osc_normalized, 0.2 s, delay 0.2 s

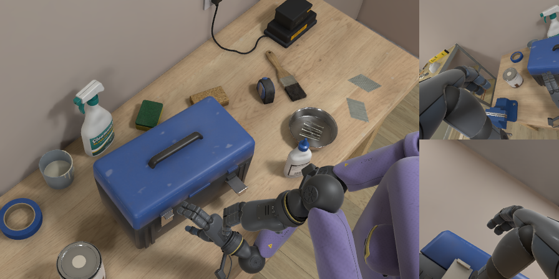R 623 -149 193, 88 -45 -18, 16 -7 98, 83, tips 17 -11 104, 26 91 107, 7 91 107. L 492 17 515, 0 0 -100, -100 0 0, 83, tips 17 11 104, 26 -92 107, 7 -92 107. Camera 614 512 1531, -2 -56 -82, -100 -5 6

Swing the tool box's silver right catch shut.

[-0.201, -0.169, -0.085, -0.002, 0.034, -0.054, -1.00, 0.000, 0.000, 0.000, 0.000, 0.000, 0.000, 0.000, 0.000, 0.000, -0.001, -0.002, 0.000, 0.000, 0.000, 0.000, -1.00, 0.000, 0.000, 0.000, 0.000, 0.000, 0.000, 0.000, 0.000, 0.000]
